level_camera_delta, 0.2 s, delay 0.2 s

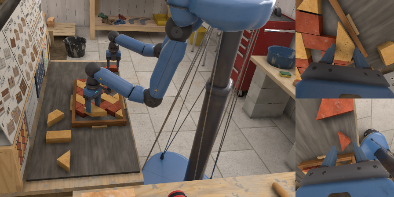R -149 880 1700, 0 100 0, 99 0 15, 51. L -204 868 1213, 0 100 0, -56 0 -83, 56. Base. Camera 971, 5 54 84, 100 -10 0

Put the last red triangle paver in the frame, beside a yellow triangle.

R502521503500501500500 L502510499500500500482 B500500500
